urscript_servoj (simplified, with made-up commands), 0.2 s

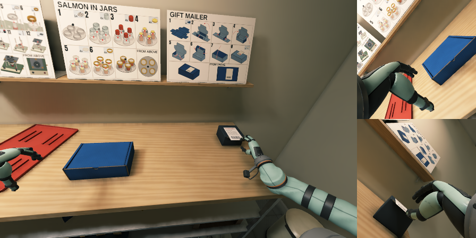R joints -39 63 18 116 -48 -42 139, 373 -581 107, 76 -34 -55, 49 -26 83, 27, tips 12 20 105, 17 59 105, 4 59 105. L joints 53 57 -25 112 82 -88 54, 549 199 181, 16 -7 -99, -91 38 -17, 76, tips 12 5 105, 18 -83 105, 3 -84 105. Torso joints 248. Base. Head -30 27. Camera 134 -47 536, 71 -45 -54, -50 -86 6
right: servoj([-0.6816, 1.0915, 0.3113, 2.0279, -0.8414, -0.7250, 2.4206])
right: rq_move(171)
right: set_thumb([0.012, 0.020, 0.105])
right: set_index([0.017, 0.059, 0.105])
right: set_middle([0.004, 0.059, 0.105])
left: servoj([0.9165, 1.0012, -0.4429, 1.9548, 1.4312, -1.5408, 0.9495])
left: rq_move(16)
left: set_thumb([0.012, 0.005, 0.105])
left: set_index([0.018, -0.083, 0.105])
left: set_middle([0.003, -0.084, 0.105])
set_torso([0.248])
set_base([0.000, 0.000, 0.0000])
set_head([-0.5274, 0.4637])

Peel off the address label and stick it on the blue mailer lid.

right: servoj([-0.6308, 1.0833, 0.2772, 1.9186, -0.9827, -0.6972, 2.5093])
right: rq_move(172)
right: set_thumb([0.013, 0.020, 0.105])
right: set_middle([0.004, 0.058, 0.106])
left: servoj([0.9178, 1.0034, -0.4413, 1.9563, 1.4337, -1.5421, 0.9506])
left: rq_move(17)
left: set_thumb([0.013, 0.005, 0.105])
left: set_middle([0.004, -0.083, 0.106])
set_base([0.000, 0.000, -0.0002])
